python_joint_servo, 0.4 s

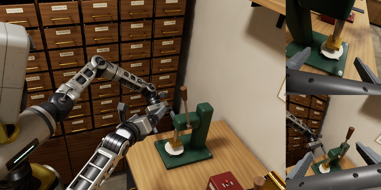R joints 95 -4 -81 83 -84 18 -37, 384 307 381, 3 99 -16, 82 7 57, 110. L joints 58 102 -92 77 -1 53 -109, 372 554 111, 71 -48 -50, -56 -83 0, 110. Torso joints 488. Camera 642 -303 938, -34 73 -59, 90 44 3
right.servo_j([1.655, -0.070, -1.418, 1.445, -1.470, 0.321, -0.654])
right.gripper.move(0.110)
left.servo_j([1.007, 1.775, -1.613, 1.350, -0.015, 0.930, -1.898])
left.gripper.move(0.110)
torso.move(0.488)

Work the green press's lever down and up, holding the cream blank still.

finish()
